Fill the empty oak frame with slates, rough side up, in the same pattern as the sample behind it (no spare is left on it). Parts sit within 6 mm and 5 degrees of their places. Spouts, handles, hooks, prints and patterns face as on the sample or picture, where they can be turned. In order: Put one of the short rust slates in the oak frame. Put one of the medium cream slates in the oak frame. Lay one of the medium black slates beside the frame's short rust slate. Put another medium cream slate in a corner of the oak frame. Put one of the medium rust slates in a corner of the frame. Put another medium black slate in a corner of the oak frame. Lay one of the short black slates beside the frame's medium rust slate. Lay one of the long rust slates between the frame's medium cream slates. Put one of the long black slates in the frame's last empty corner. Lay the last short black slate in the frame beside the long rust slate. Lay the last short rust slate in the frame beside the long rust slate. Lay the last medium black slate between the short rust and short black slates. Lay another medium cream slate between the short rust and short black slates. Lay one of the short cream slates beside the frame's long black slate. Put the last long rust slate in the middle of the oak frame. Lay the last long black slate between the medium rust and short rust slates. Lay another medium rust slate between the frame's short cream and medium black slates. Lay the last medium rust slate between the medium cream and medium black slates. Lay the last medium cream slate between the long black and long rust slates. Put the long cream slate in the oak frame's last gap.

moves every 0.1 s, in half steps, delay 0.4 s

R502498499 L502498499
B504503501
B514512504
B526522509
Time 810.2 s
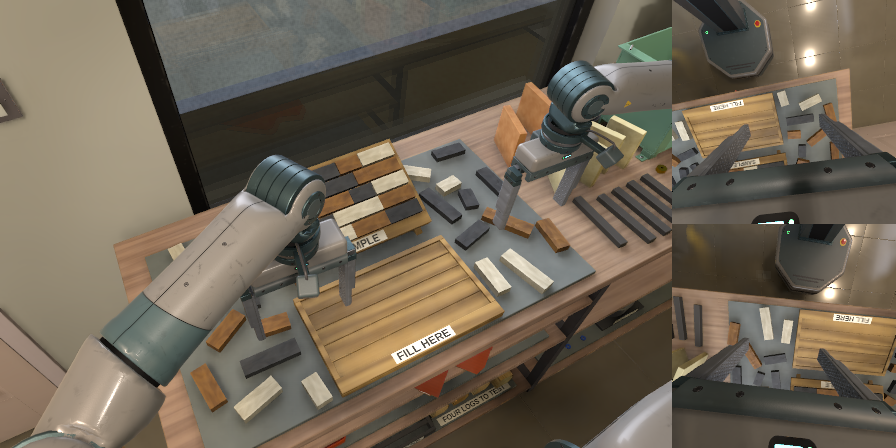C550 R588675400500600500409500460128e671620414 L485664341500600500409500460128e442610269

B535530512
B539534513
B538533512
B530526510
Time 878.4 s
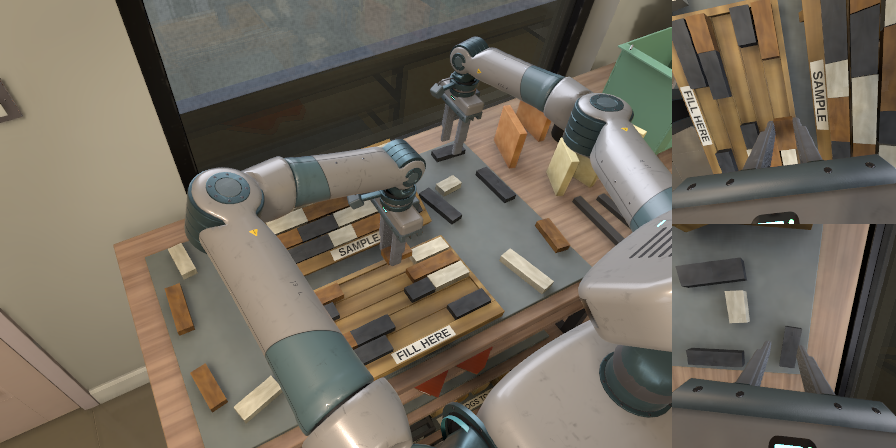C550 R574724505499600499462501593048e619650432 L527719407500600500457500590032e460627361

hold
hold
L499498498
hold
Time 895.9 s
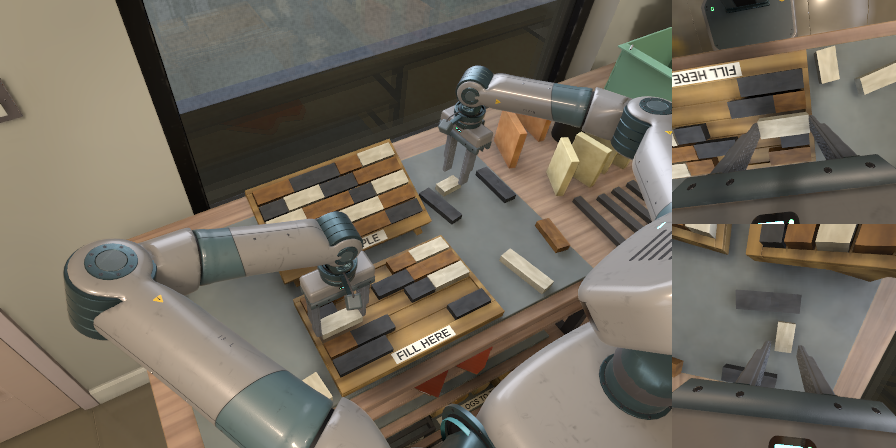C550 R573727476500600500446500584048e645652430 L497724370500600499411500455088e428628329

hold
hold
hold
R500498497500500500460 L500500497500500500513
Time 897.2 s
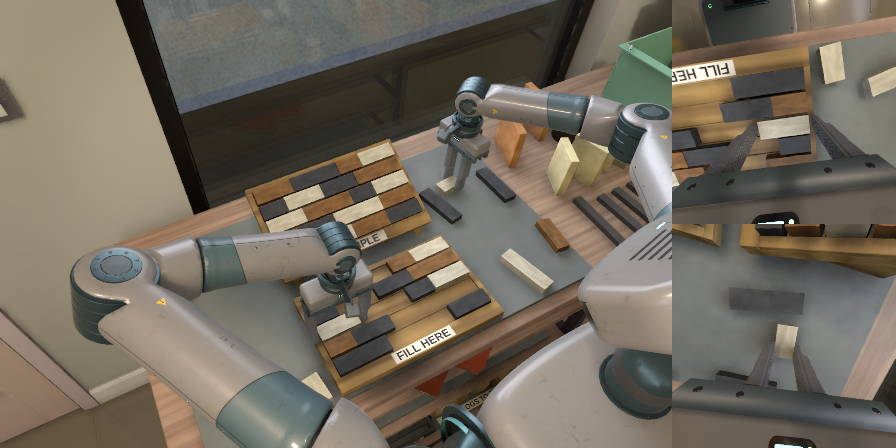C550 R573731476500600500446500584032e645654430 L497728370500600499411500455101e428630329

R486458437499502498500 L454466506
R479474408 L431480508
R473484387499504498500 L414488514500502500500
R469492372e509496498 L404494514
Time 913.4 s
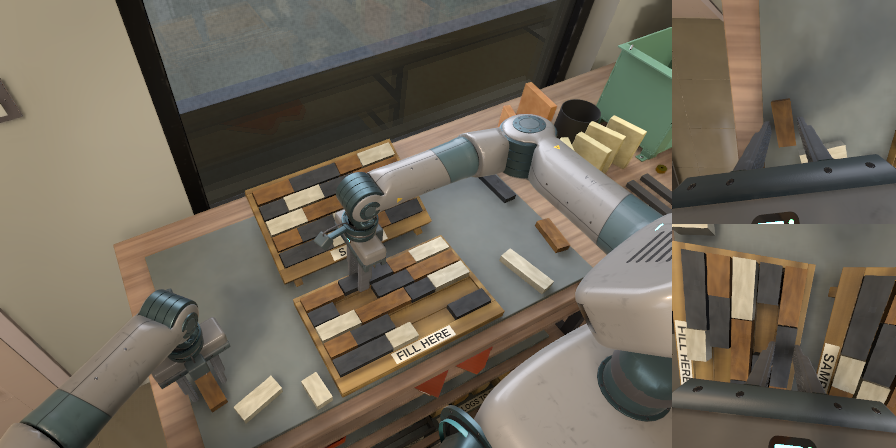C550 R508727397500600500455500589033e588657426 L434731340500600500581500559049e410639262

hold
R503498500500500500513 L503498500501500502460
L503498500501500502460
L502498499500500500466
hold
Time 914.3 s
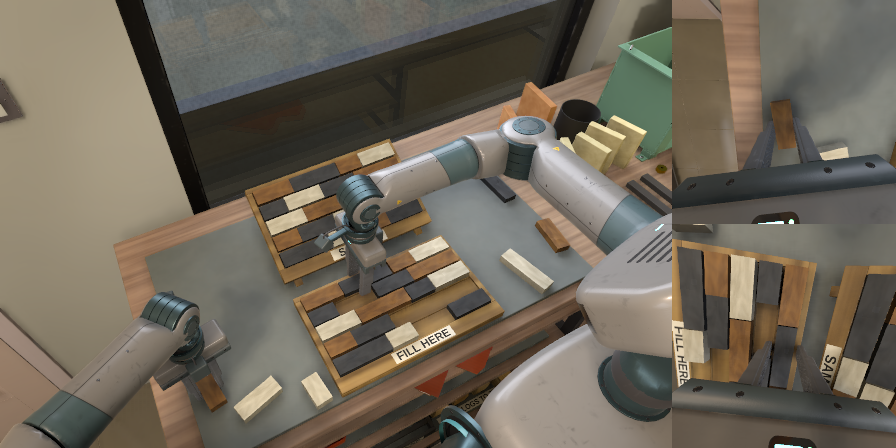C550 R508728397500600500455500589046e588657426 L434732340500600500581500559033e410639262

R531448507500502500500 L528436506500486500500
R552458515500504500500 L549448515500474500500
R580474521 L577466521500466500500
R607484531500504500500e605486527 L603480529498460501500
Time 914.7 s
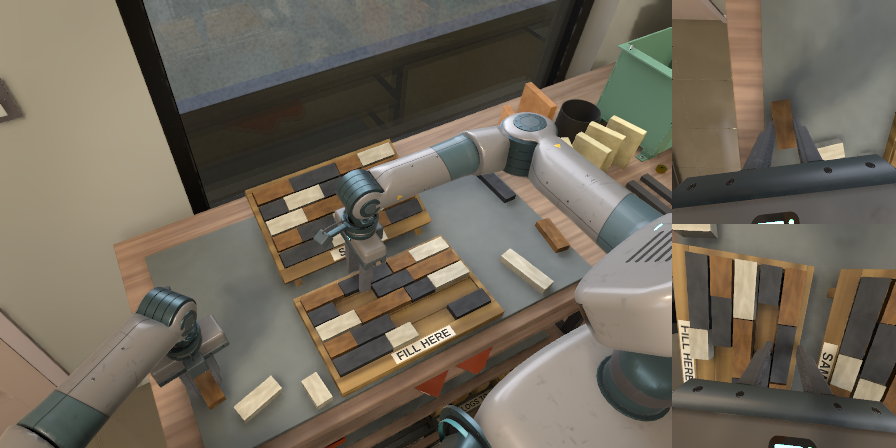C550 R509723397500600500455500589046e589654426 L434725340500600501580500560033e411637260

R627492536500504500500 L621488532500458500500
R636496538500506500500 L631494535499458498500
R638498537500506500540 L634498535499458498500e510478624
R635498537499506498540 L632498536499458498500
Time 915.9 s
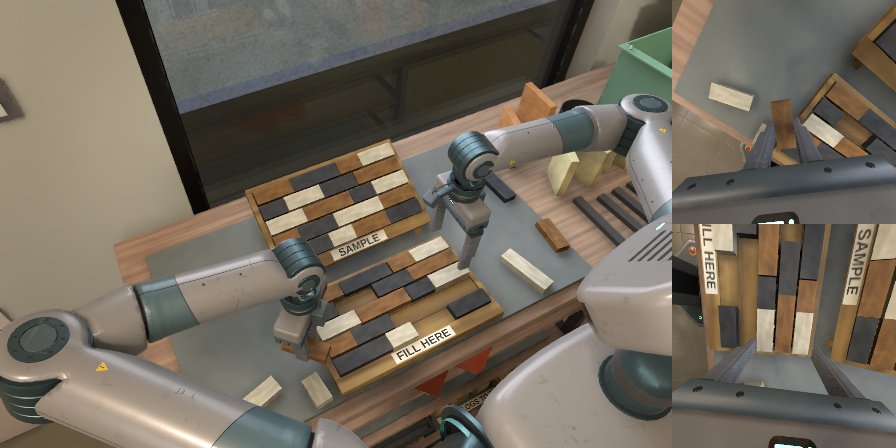C550 R564717414499600500462500592103e648649430 L487718356499600500527500596033e419627312

R635506537 L629500536502456499500
R635510537502506499500 L630504533500458500500
R635516537 L629506536502458499500e606508607
R635520537500506500500 L630506533502458499500e613508600
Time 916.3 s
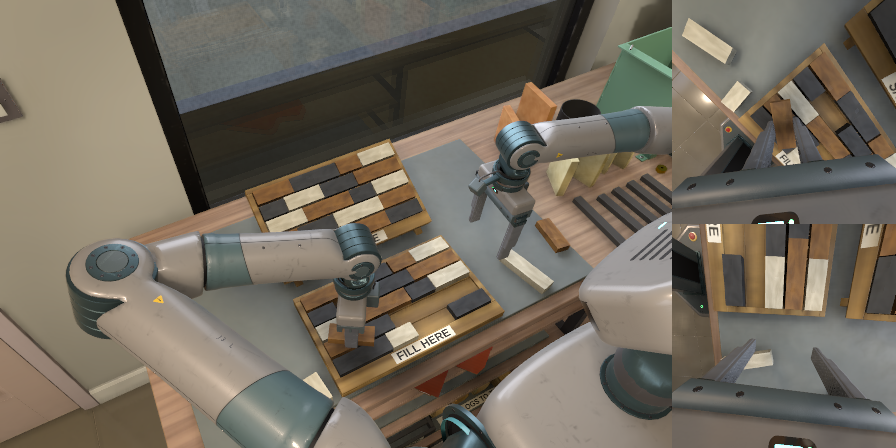C550 R587717420499600499465500594103e672648421 L509718362499600500503500600033e433627335

R625522534 L620506531502458499500e606510585
R606520529502504499500 L602506527502458499500e593514567
R577516521502504499500 L576506519500462497500e571512546
R550512512 L548504513500472497500e541510526
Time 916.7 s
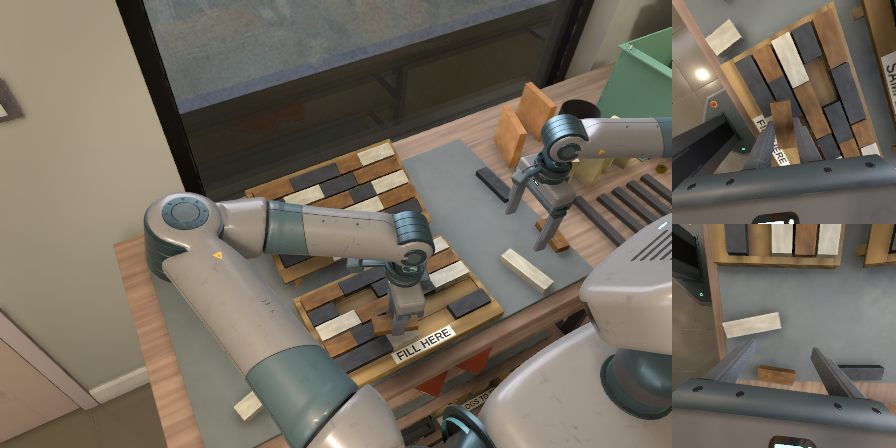C550 R609720427499600500467500594103e692648408 L531719368499600500479500598033e451628354

R526506505 L525502506
R511502501 L510500503500492500500
L503498498500498500500
L500498497
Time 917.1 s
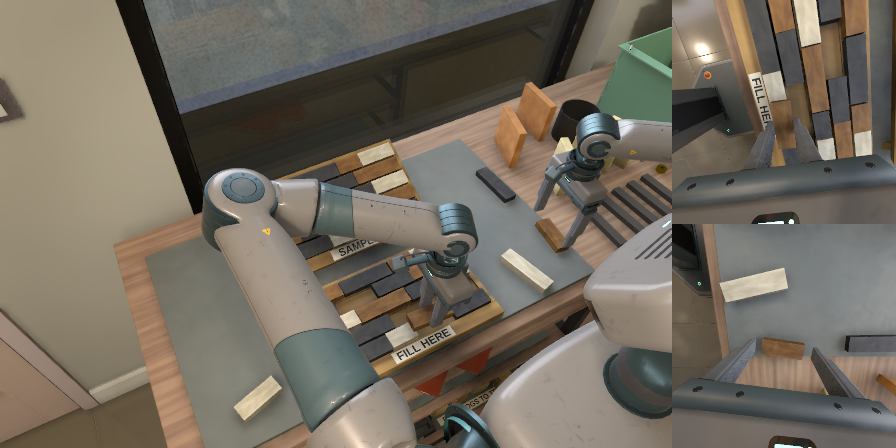C550 R624723431499600500469500595103e703647399 L545720372500600500458500591033e464630364

hold
hold
hold
hold
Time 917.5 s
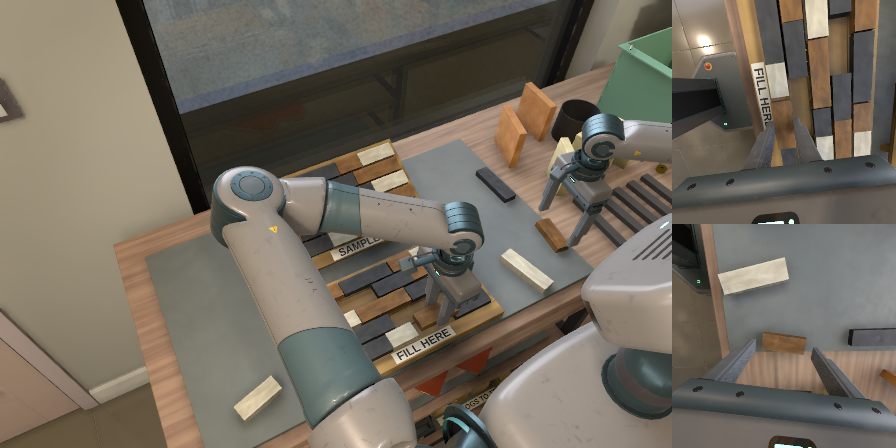C550 R626724432500600500470500595103e703647398 L547721373500600499455500590033e466630364

R498496497 L498498497
R495496496 L496500495
hold
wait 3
R500506497 L499504498
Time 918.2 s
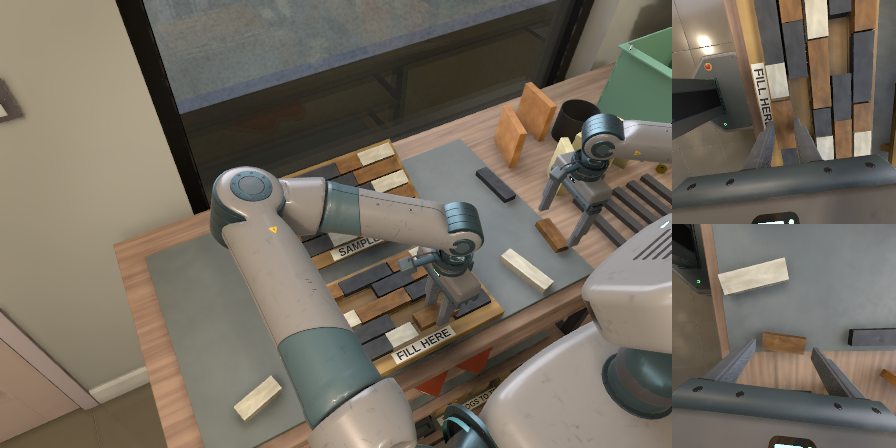C550 R625724432500600500470500595103e703647398 L546721373500600499456500590033e465630364

R499516496 L498512497
R500526497 L498522497
R499532498 L498528497
R499532498 L500528497
R499528496 L500524497
R500518497 L500516497
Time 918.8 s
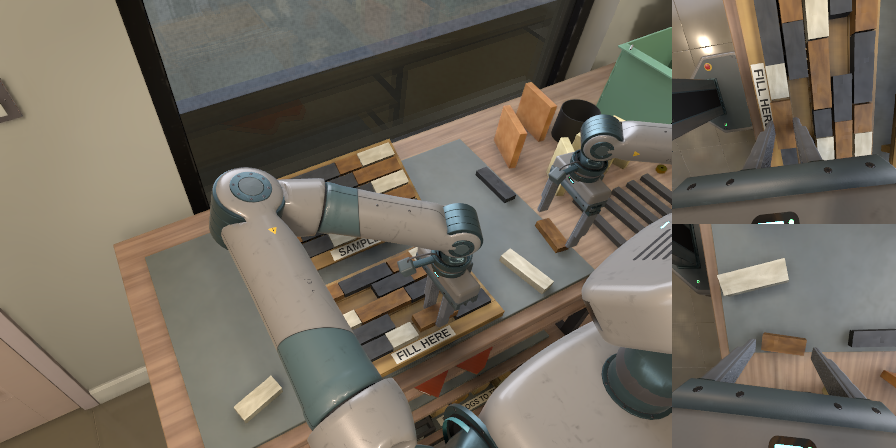C550 R625725431500600500470500595103e703648398 L546722373500600499456500590033e465632364

R499512498 L499510498
L499504498
L499502498
hold
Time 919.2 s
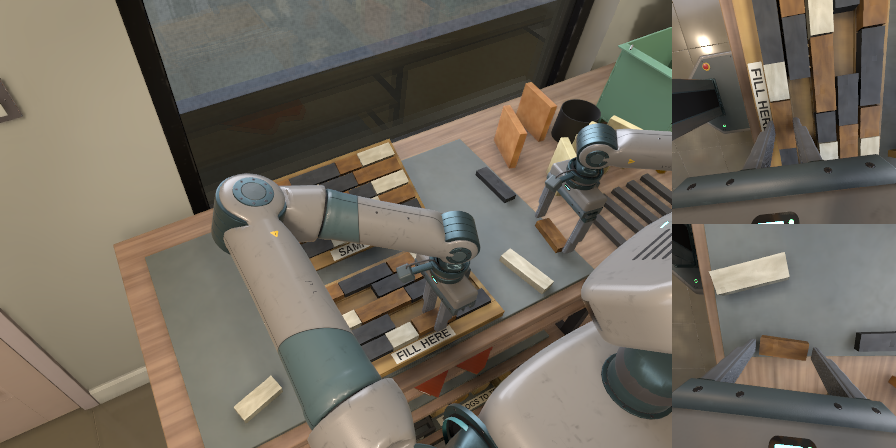C550 R625731431500600500470500595103e703649398 L546727372500600499456501590033e465635365

hold
R500496497500500500460 L500500497501500502513
R500496497500500500460
R500498497500500500460
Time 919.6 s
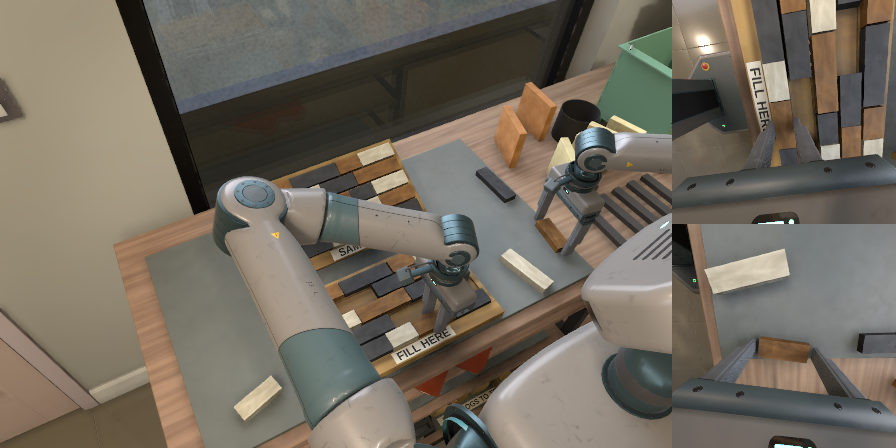C550 R625732431500600500470500595103e702650399 L546728373500600500456500590033e465636365

R499498498500500500490 L499498498500500500500
R499486498500500500490 L499488498
R498466497500500500490 L499472498
R496444495500502500500 L495456496500502500500
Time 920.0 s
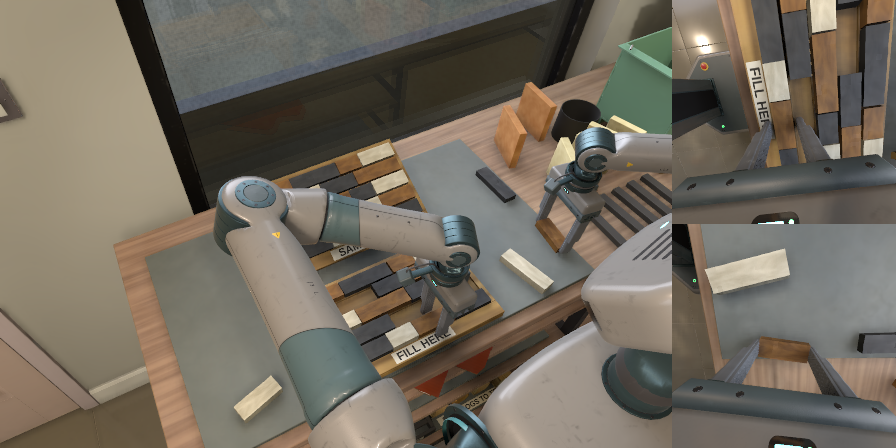C550 R625732431500600500470500595088e702650399 L546728373499600500456500590046e466636365

R494432492500508500500 L491446495500506500500
R483436485499518498500 L474448490500516500500
R467448477502532499500 L451458485500530500500
R446468466499542498500 L422474477500540500500
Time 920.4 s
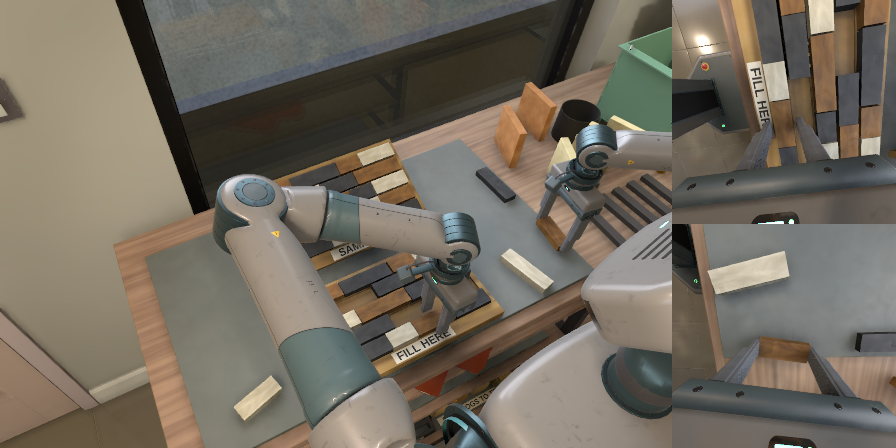C550 R625727431499600500470500595087e703649398 L546724373499600500456500590046e465633365

R427480455500548500500e454498546 L395484470500544500500e405484430
R415490447500550500500 L379492462500546500500e391488412
R411494440500552500500 L372496455500546500500e389492399
R409496439500552500500 L371498451500546500540
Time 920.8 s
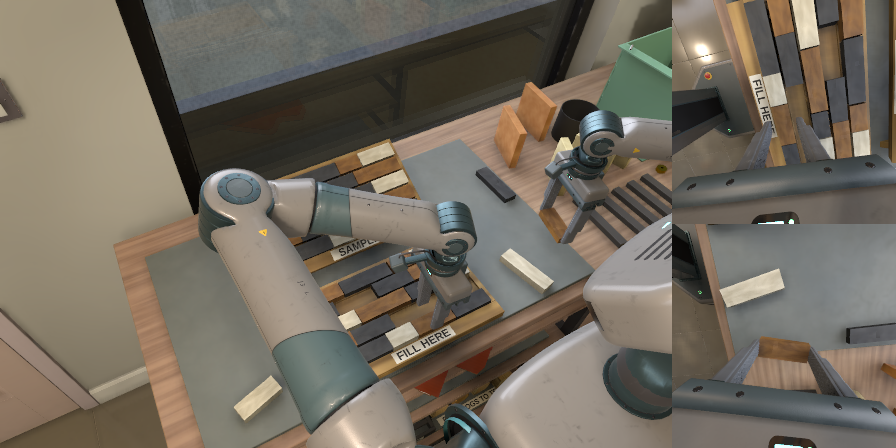C550 R621719429500600500485500599087e701647401 L539718371499600500469500595046e458628360

R409498439500552500500 L372498450500546500540
R409498439500552500500 L373498447498548501540
R411498440498552501500 L371498445498548501517
R409498439498552501500 L375500443500548500500
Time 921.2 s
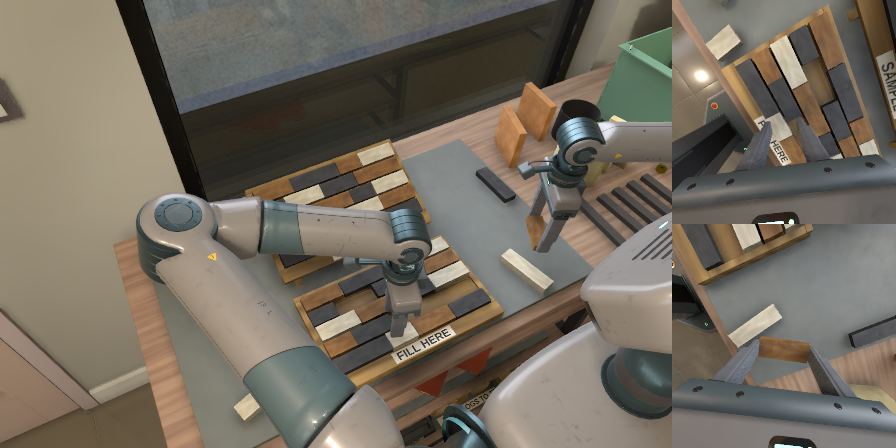C550 R607718420500600500514500599087e691647410 L519717365500600500494500600061e440627344

R409498442500552500500e395510554 L375504440500546500500e424506347
R408500440500550500500e385510551 L377508436501546502500
R408502440500550500500e382512547 L378512435501546502500
R409506439501552502500e379512541 L380516431500548503500
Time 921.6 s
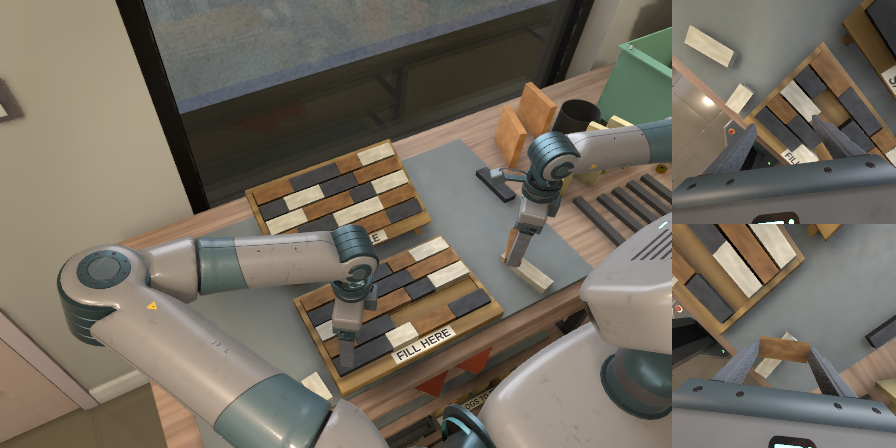C550 R592718410500600500542500591087e676650419 L498717356500600500522500598103e423628321

R411506440501552502500e376520533 L382520430498548501500
R417506445500552500500e387520527 L393520434500548503500
R430506453498552501500e401520516 L409520442501546502500
R447506465498544501500e430514511 L433516453501540502500
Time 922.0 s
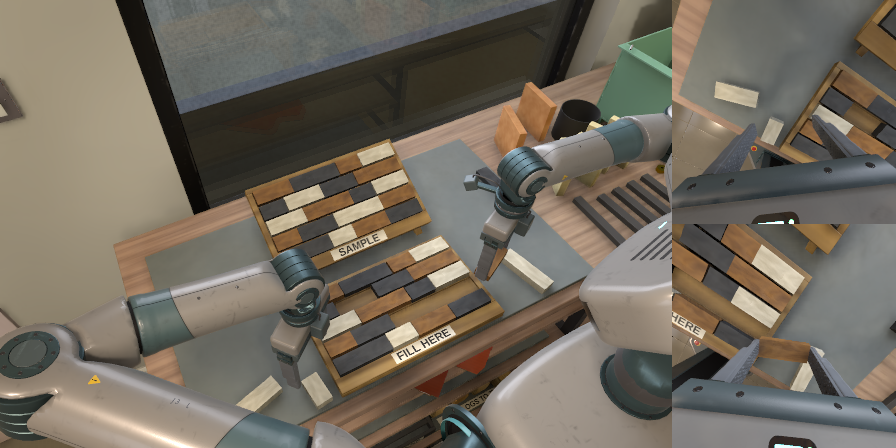C550 R576719401500600500567500575087e656652427 L477719346501600500546499589103e413630294

R469504476500532503500 L457512470498530501500
R483502488501518502500 L479506483498518501500
R495500494500510500500 L492502493
R499500498500504500500
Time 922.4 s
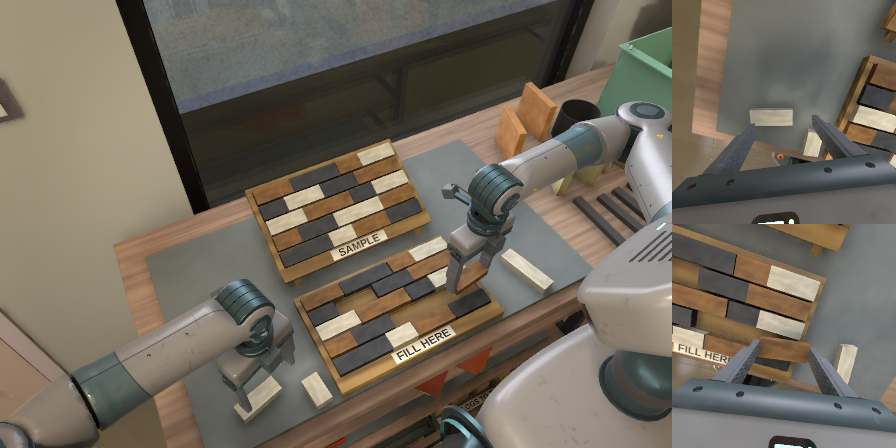C550 R564720393500600500585500552087e639654431 L461722336501600501568499573103e410634271

hold
R502498499
hold
hold
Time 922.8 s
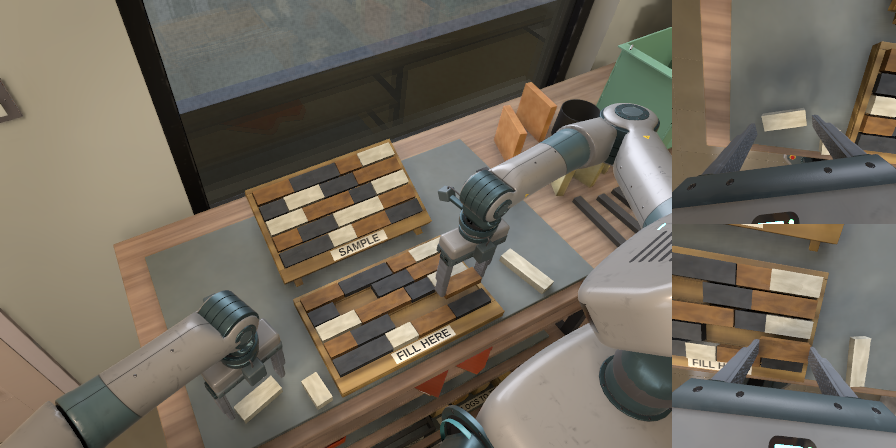C550 R561721391500600500589500545087e636655431 L458723334500600500574500568103e410635267

hold
R504498499 L504498499
R506500501 L506498501
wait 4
R502504499 L502506499
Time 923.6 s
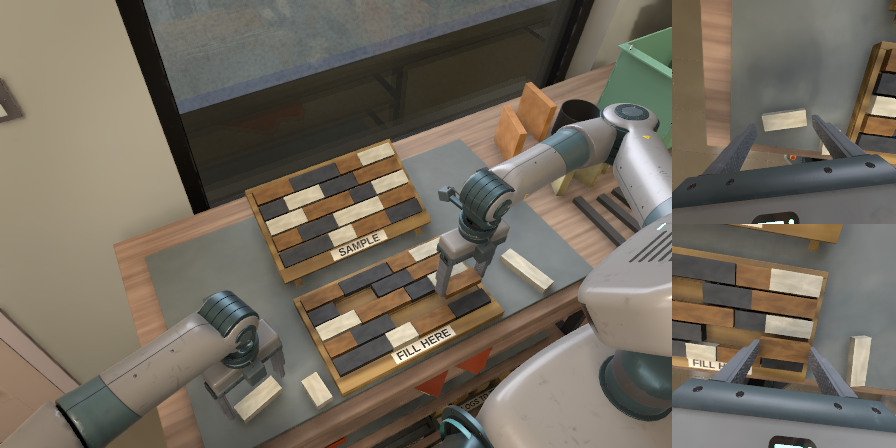C550 R561721391500600500589500545087e636655431 L458723334500600500573500568103e410635267

R503512500 L502516499
R503522500 L502522499
R503528500 L502524499
R503528498 L503522500
R504526499 L503520500
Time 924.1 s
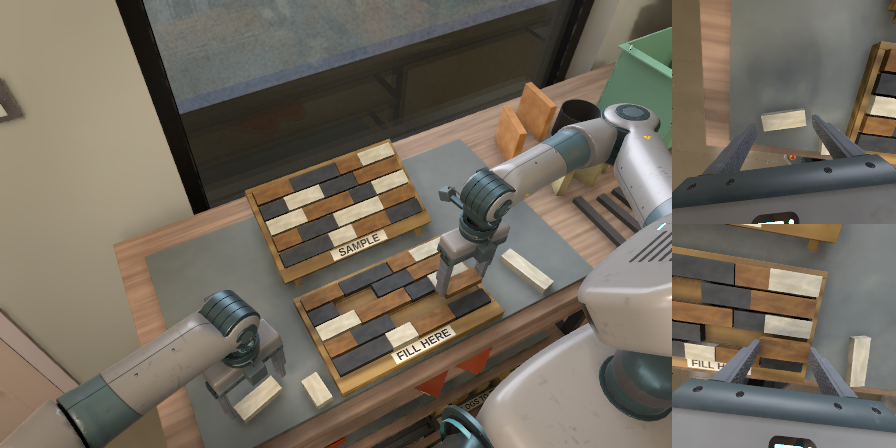C550 R562721391500600500589500545087e637656431 L458724334500600500573500568103e410636268

R504518499 L502514499
R504512502 L502508499
hold
hold
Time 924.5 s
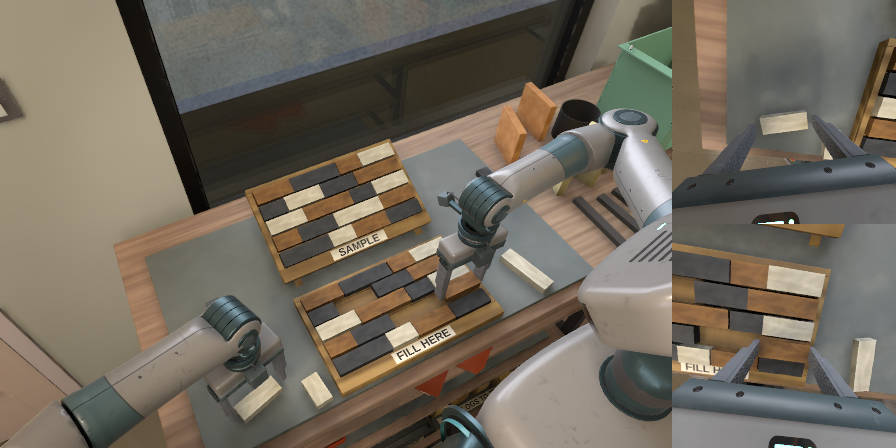C550 R562726391500600500589500545087e637659431 L459728334500600500573500568103e410638269

hold
R502500499500500500513 L502500499500500500460
L502498499500500500460
L502498499500500500460
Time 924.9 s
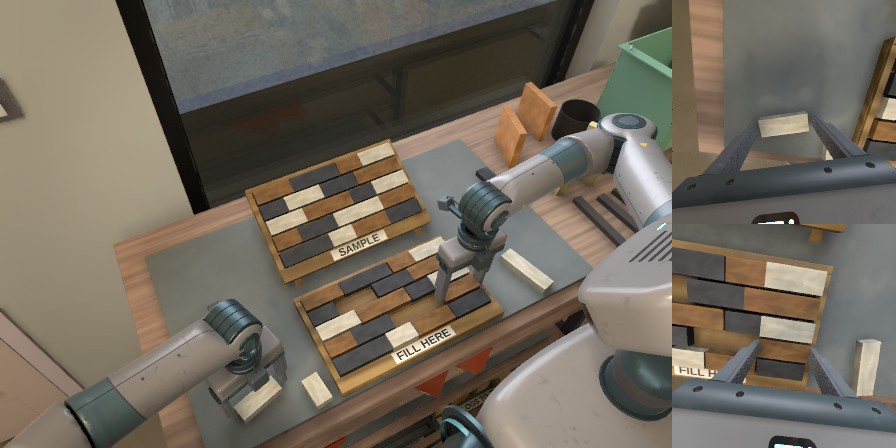C550 R562728392500600500589500545087e638660430 L458730334500600500573500568103e410638269

L502498499500500500490
R502494499 L502494499500500500490
R503480498 L502476499500500500490
R504464499 L503456500
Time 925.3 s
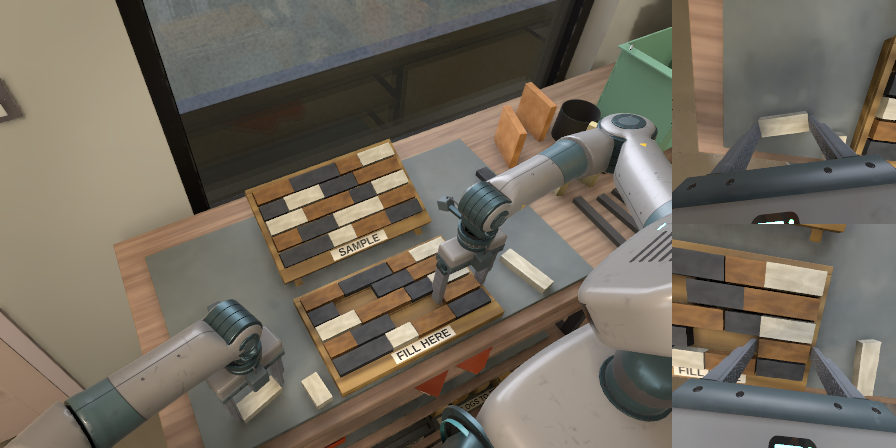C550 R562728392500600500589500545100e638660430 L458730334500600500573500568088e410638269

R507450499 L508438504501502502500
R510446503500498500500 L513430510501504502500
R523452507500494500500 L527442525500508500500
R537466512500492500500 L543456545500510500500e505464578
R555480518500492500500 L563474565500512500500e511466618
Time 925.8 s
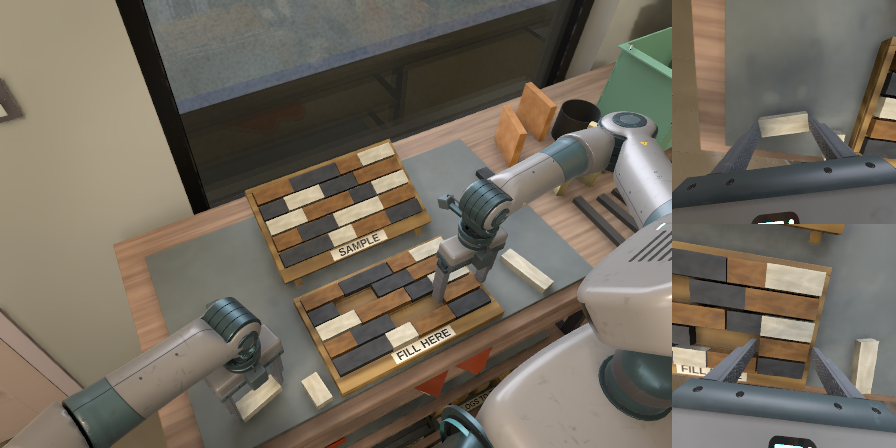C550 R562725392500600500589500545100e638658431 L458726334500600500573500568088e410636268

R568490523500490500500 L578484581500512500500e519468645
R575496525500490500500 L588492591500512500500e528474656
R578498525500490500460e596488473 L592496593500512500500e536478657
R578500525500492500460 L592498593502512499500e548484653
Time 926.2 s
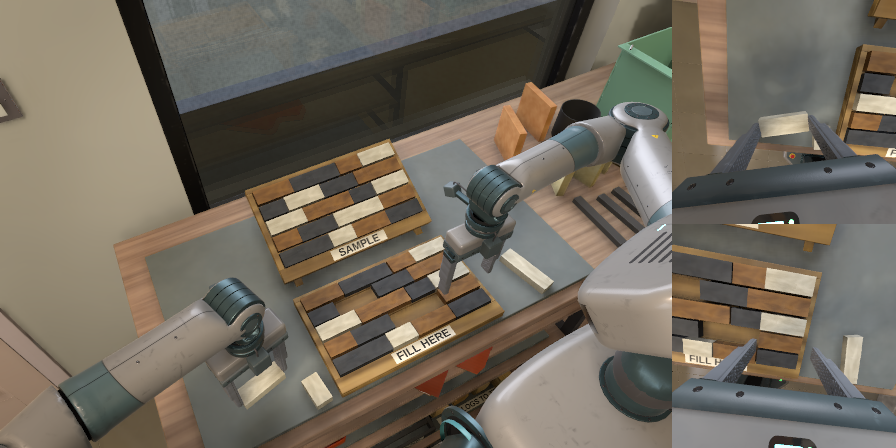C550 R566718393500600500588500548100e644653430 L463717339500600500576500565088e411631278

R580504524500490500460 L592500593502514499500
R580508524500490500486 L591502594502514499500
R578514525500490500500 L591504594502514499500
R578518525500490500500 L591506594502512499500
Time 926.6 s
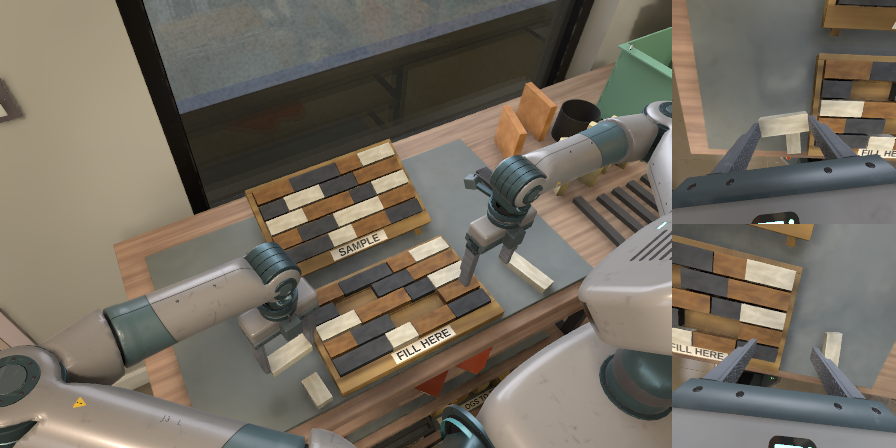C550 R578717397500600500585500552076e659651426 L477716354500600499581501559088e416627303

R575520525502490499500 L588506591502512499500e572504616
R566518520502492499500 L577506579502512499500e569502598
R554518517502492499500 L563504565503512500500
R536514510500494500500 L543504542502510499500
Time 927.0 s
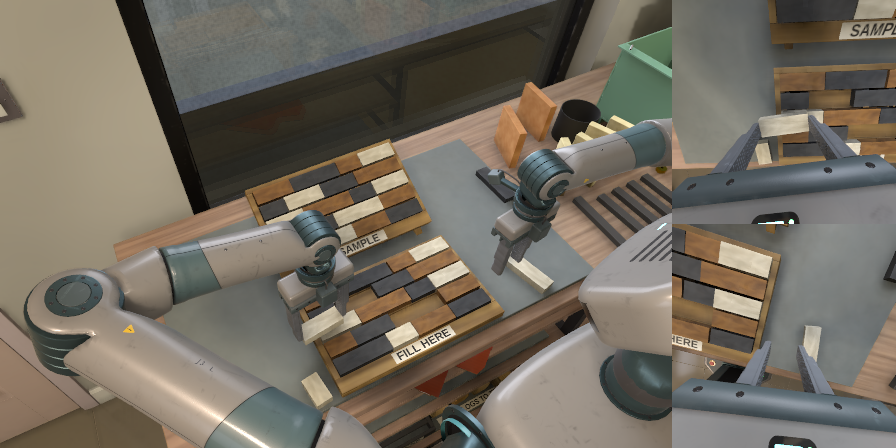C550 R591719402499600500582501557047e676652419 L492717370500600500585500553088e426626326

R522510506500494500500 L527504525
L511502511502504499500
hold
hold
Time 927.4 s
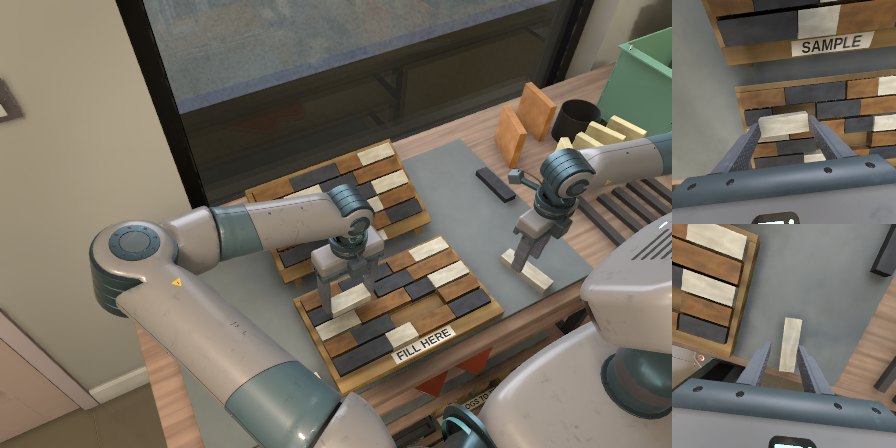C550 R602722405500600500579500561047e687652412 L504718383500600500588500547088e436626340

hold
hold
hold
R498498497 L496498495
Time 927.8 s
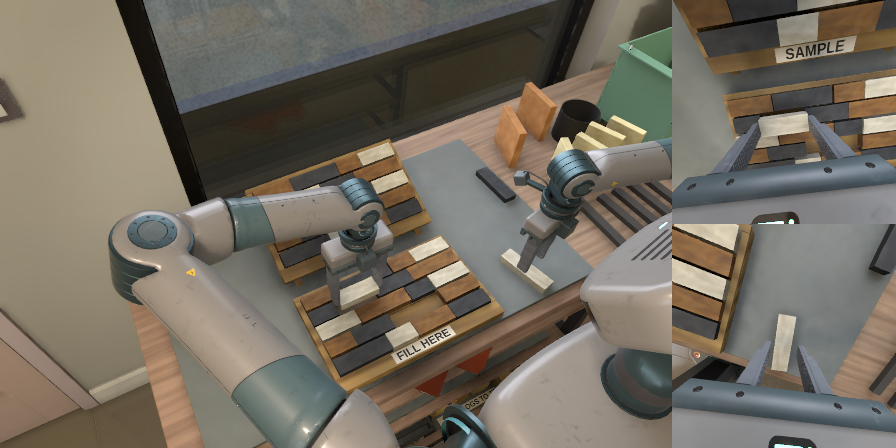C550 R604723406500600500578500563047e688652411 L507718386500600500590500545088e438627341

R495498496
L496498495
hold
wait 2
R500506497 L500506497
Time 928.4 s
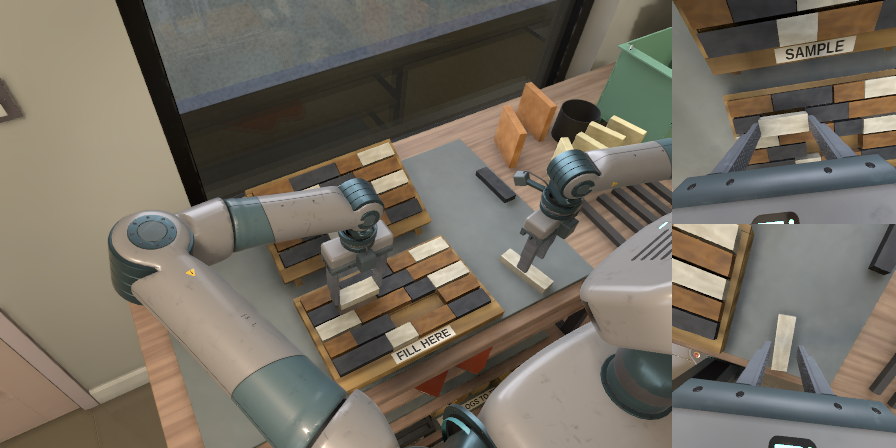C550 R603724406500600500578500563047e688652411 L506718385500600500590500544088e437627341

R500514497 L499514498
R500522497 L499524498
R500522497 L499528498
R499522498 L500526497501500502500
R498518497 L499524496
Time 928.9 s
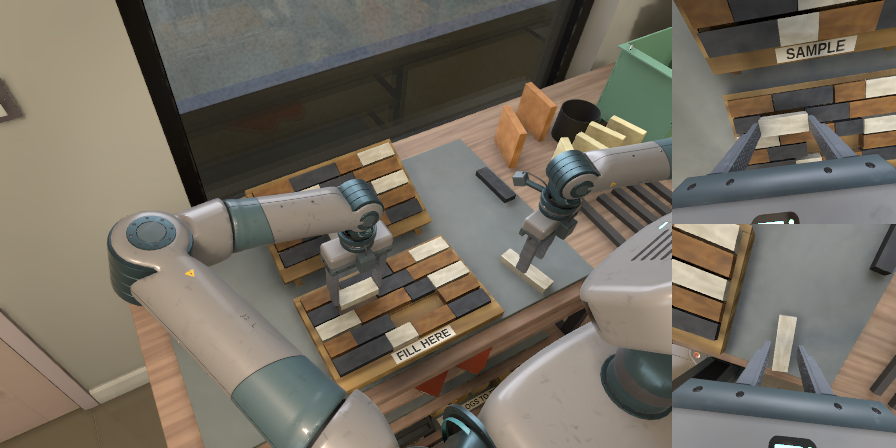C550 R603725406500600500578500563047e688652411 L506719385500600500590500544088e437628341

R499514496 L500516497
R500508497 L499510498
R499504498 L499504498
hold
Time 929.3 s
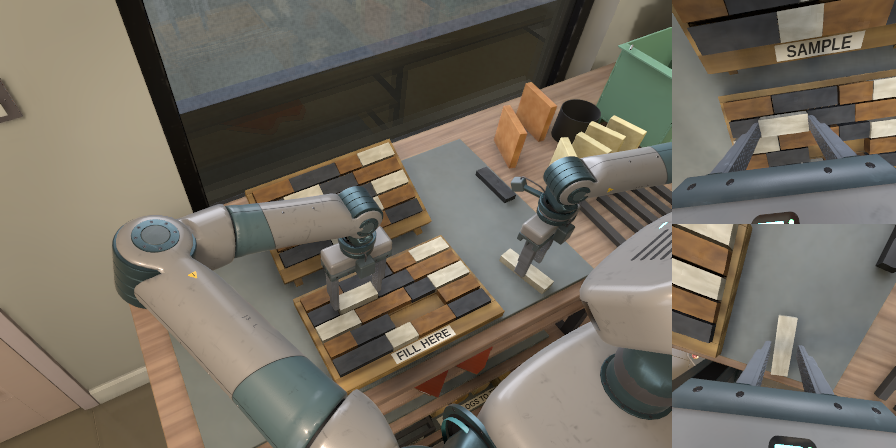C550 R603728406500600500578500563047e688654411 L506724385500600500590500545088e438631342

hold
hold
R500498497500500500460 L500500497500500500513
R500498497500500500460
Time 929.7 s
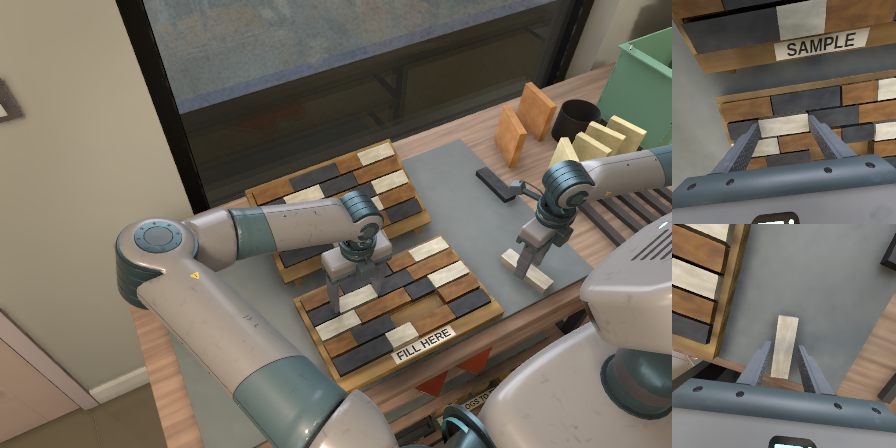C550 R603730406500600500578500563047e688655411 L506726385500600501590500544088e438632342

R500498497500500500460
R500498497500500500490
R499494498500500500490 L500494497
R499476498502500499490e496486505 L500470497
R498456497e498476507 L498444497
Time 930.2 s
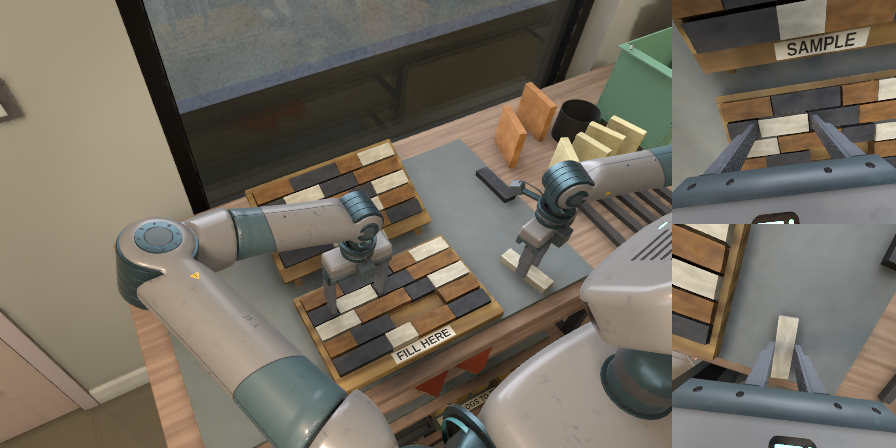C550 R603730406500600500578500563033e688655411 L506726385500600501590500544101e438632343

R495438496502496499500 L494420495
R488432491500490500500 L487414490
R475442487500476500500 L474424482
R457458480499464498500 L455444472e469466451
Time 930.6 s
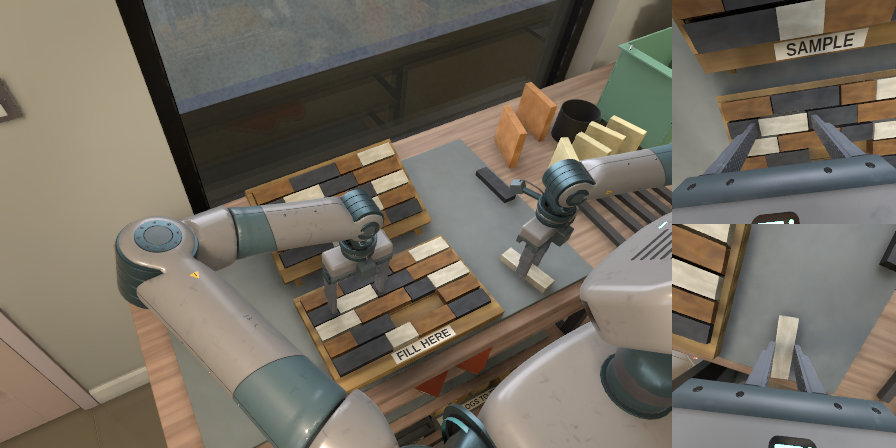C550 R603727406500600500578500563033e688653411 L506722385500600500590500545101e438630342

R435474472499454498500 L434462460e454478432
R420484466499452498500 L416476451e445488416
R409492462500450500500 L407482443e442496406
R408496460500450500500 L403486441500500500527
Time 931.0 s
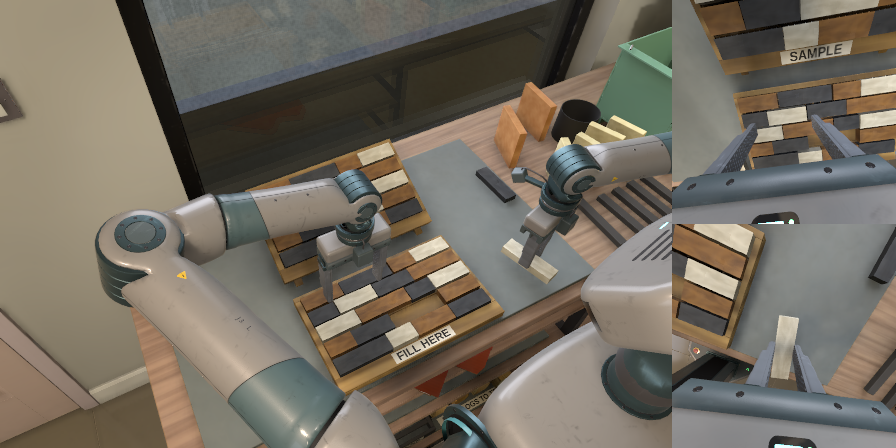C550 R600718405500600500571500571033e684649414 L503710383499600501590500544101e435622336

R407498458501450502500 L403486441
R408498460500452503500e381502539 L405488442
R407498458500452503500 L405490442
R408498460498452501500 L405490442
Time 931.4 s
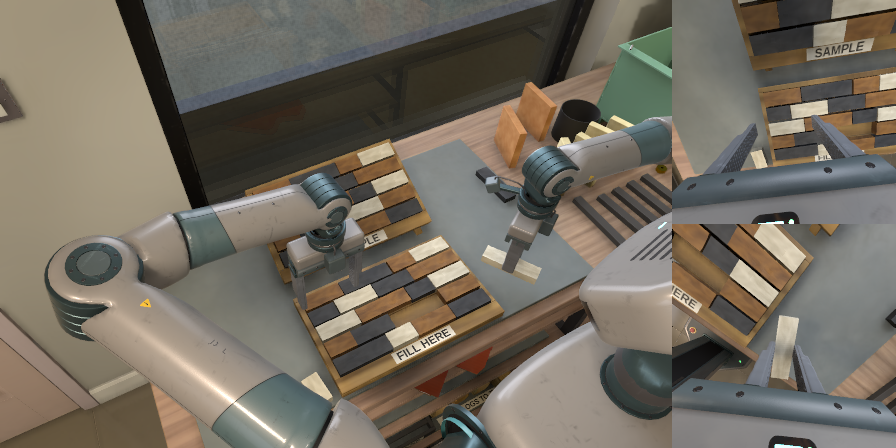C550 R586716399501600500548500588033e667650424 L488706375500600501590500544106e425620321

R408498460500450500500 L405488442e466508392
R408500460500450500500 L405488442
R408502460501450502500 L406488441
R410504459501452502500 L406488441
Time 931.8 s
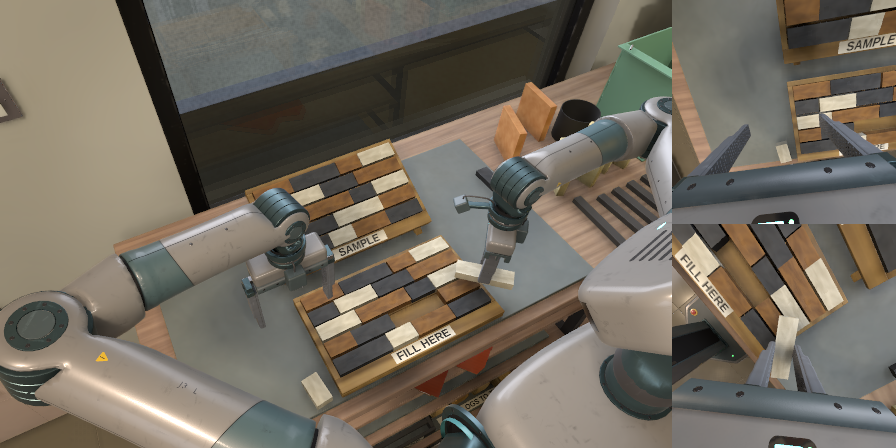C550 R571716393500600500522500598033e647650430 L472705366500600501590500544128e417623303

R411506460501452502500 L407488443
R412506462500452500500 L409488444498498501500
R423506466498450501500 L419490451
R436506474498452501500e425500492 L434490460e497512441
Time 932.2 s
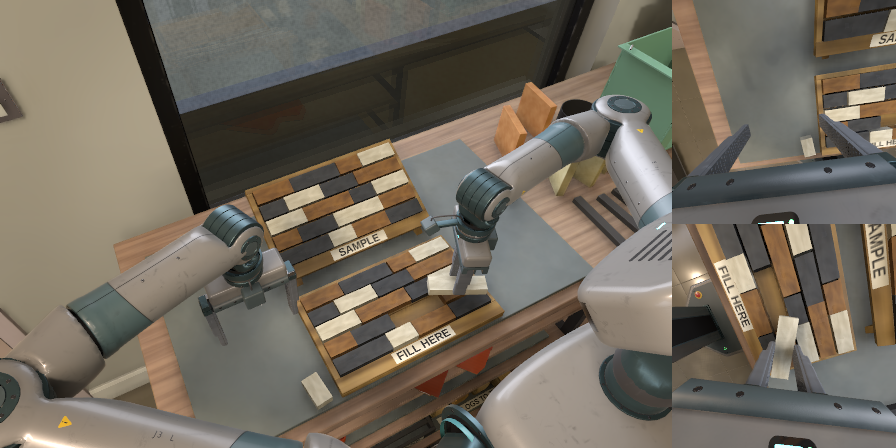C550 R555717386500600500493500600033e626651432 L456703357500600501590499544128e412625284

R458504482500462503500 L456492473e501504462
R476502488501476502500 L475494484
R491500495501488502500
hold
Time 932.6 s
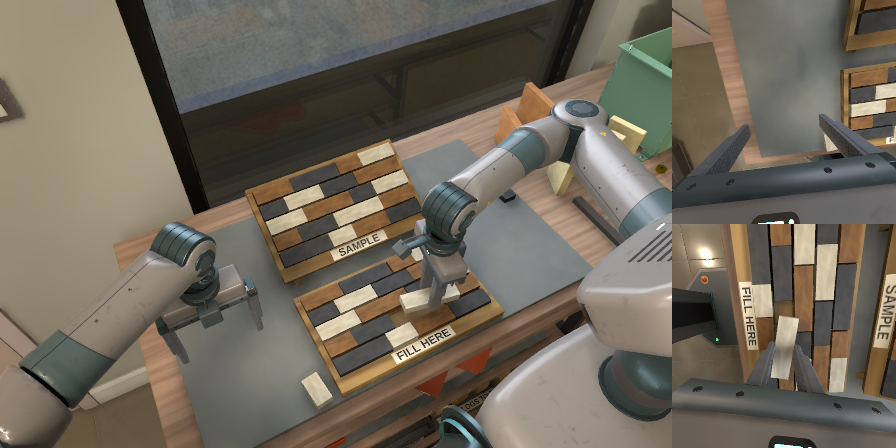C550 R541718381501600500466500594033e609653431 L442702348500600501589499545128e411629269

L500498497
hold
hold
hold
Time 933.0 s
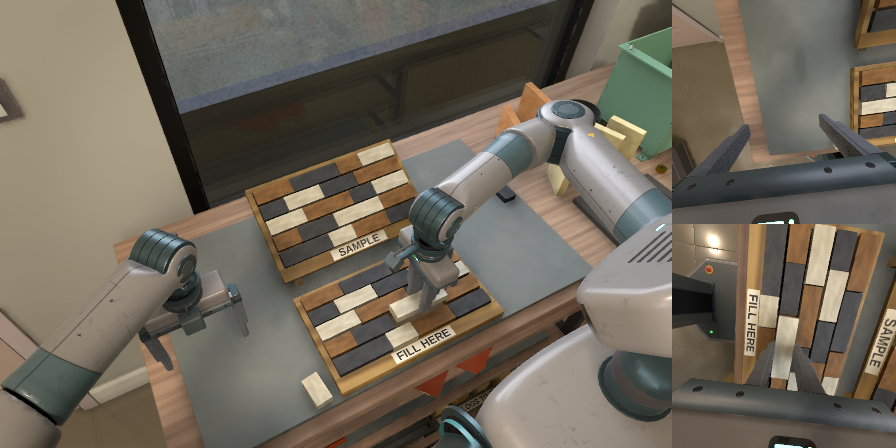C550 R538719379500600500455500590033e606652431 L438701346500600500589500545128e411629266

hold
hold
R506498501 L506496501
L507496502
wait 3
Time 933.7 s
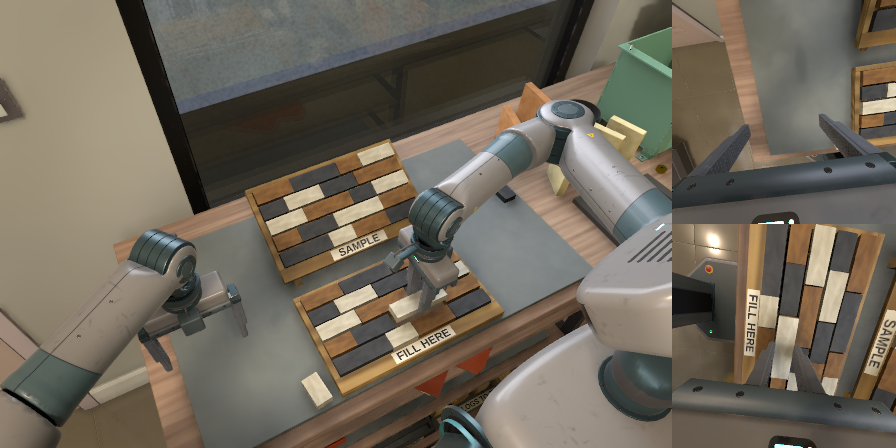C550 R538719380500600500456500590033e606652431 L438701346500600500589500545128e411629266

hold
R502506499
R502514499500498500500
R502524499
R503528498
R502526499500500500500
